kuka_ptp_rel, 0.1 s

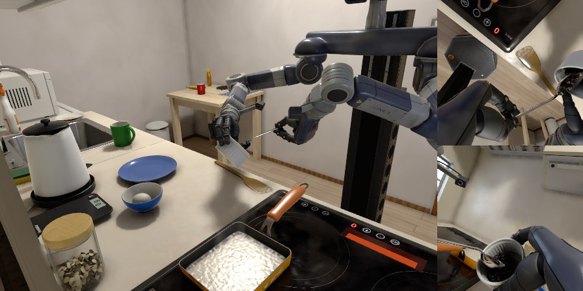R joints 58 78 -96 92 39 0 55, 629 -129 138, 51 57 -65, 68 20 71, 79, tips 14 -1 126, 23 94 126, 6 92 125, -10 43 56, -22 42 51. L joints 18 78 -60 70 106 -93 137, 495 -62 171, -21 -96 -19, 14 -22 96, 0, tips 16 -39 123, 24 -50 125, 7 -50 125, -10 -43 55, -22 -42 51. Torso joints 508. Camera 1151 387 447, -63 -68 -38, -72 69 -6

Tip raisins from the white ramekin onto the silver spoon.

R: GRIP(64.2)
L: PTP_REL {A1 -0.54, A2 0.26, A3 -0.06, A4 -1.04, A5 0.12, A6 -0.20, A7 0.44}
